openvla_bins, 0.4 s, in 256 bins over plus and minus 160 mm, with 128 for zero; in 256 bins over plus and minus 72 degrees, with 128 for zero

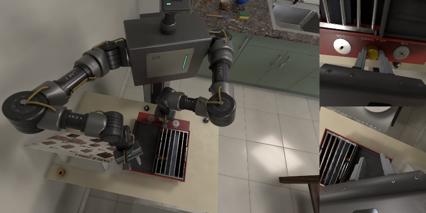R -117 264 722, 15 75 65, -90 38 -23, 38. L 24 82 967, -5 44 90, -96 -28 8, 29. Base. Camera 1027, 5 -44 -90

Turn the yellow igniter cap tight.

128 128 128 128 128 128 89 128 127 128 125 165 205 56 128 128 128
